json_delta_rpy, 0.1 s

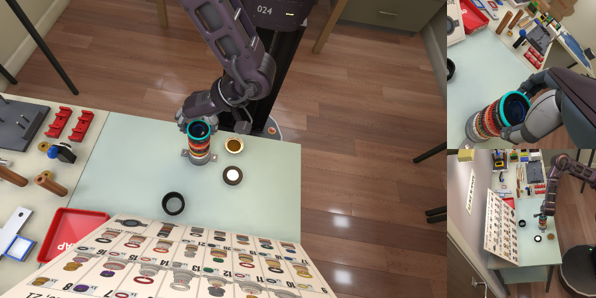R 426 -136 142, 0 0 -100, 4 -100 0, 48, tips 13 8 105, 20 69 105, 5 68 105, -8 36 47, -18 35 43. Base. Camera 712 -69 621, -46 0 -89, -16 98 8

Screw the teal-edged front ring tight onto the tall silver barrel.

{"arm": {"position": {"x": -0.2, "y": -0.9, "z": 0.0}, "rotation": {"roll": -0.2, "pitch": 0.0, "yaw": 1.1}, "grip": 0.64, "thumb": {"thumb_x": 0.0, "thumb_y": -2.2, "thumb_z": 0.0}, "index": {"index_x": 0.3, "index_y": 2.2, "index_z": 0.0}, "middle": {"middle_x": -0.7, "middle_y": 1.3, "middle_z": 0.3}}}
